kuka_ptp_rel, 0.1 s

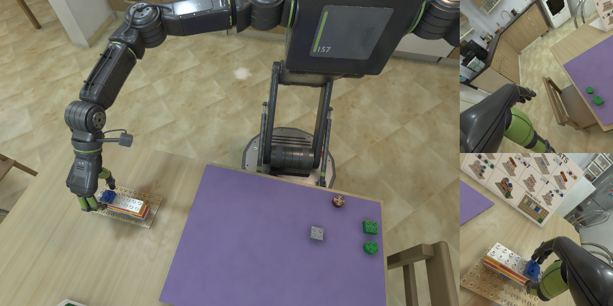R joints 75 77 -84 67 93 -43 -1, 514 -594 99, 0 3 -100, 98 -17 0, 40, tips 15 19 125, 24 74 126, 6 74 125, -10 41 58, -22 40 52. L joints 84 67 -54 120 74 -93 48, 446 284 305, 0 0 -100, -100 0 0, 96, tips 15 12 123, 21 -106 124, 4 -106 125, -13 -107 122, -28 -104 102. Torso joints 359. Base. Camera 746 -232 738, -53 -7 -85, -11 99 -1

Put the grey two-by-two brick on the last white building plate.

R: PTP_REL {A1 0.83, A2 0.20, A3 0.41, A4 0.88, A5 -1.03, A6 -1.17, A7 1.06}
R: GRIP(39.7)
